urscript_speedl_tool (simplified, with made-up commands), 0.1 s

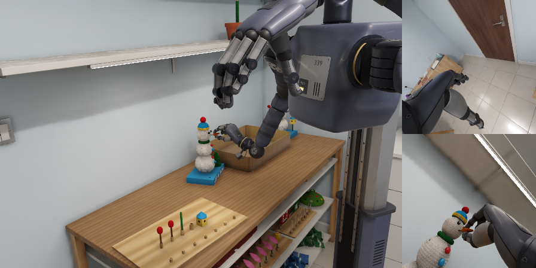R 52 493 1535, -72 25 64, -25 -96 9, 2, tips 16 34 125, 16 57 126, 7 44 68, -10 41 60, -21 40 55. L 79 91 463, 0 100 0, 95 0 32, 96, tips 15 12 123, 21 -106 124, 4 -106 125, -13 -107 122, -28 -104 102. Camera 1489, -1 30 95, 100 5 0

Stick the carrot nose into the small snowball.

right: speedl(in_tool([0.010, 0.005, 0.020, 0.00, 0.00, 0.00]), a=5)
right: rq_move(255)
right: set_thumb([-0.007, -0.011, 0.003])
right: set_index([0.000, 0.000, 0.000])
right: set_middle([0.000, 0.000, 0.000])
right: set_ring([0.000, 0.000, 0.000])
right: set_little([0.000, 0.000, 0.000])
left: speedl(in_tool([0.000, 0.000, 0.000, 0.00, 0.00, 0.00]), a=5)
left: rq_move(0)
left: set_thumb([0.000, 0.000, 0.000])
left: set_index([0.000, 0.000, 0.000])
left: set_middle([0.000, 0.000, 0.000])
left: set_ring([0.000, 0.000, 0.000])
left: set_little([0.000, 0.000, 0.000])
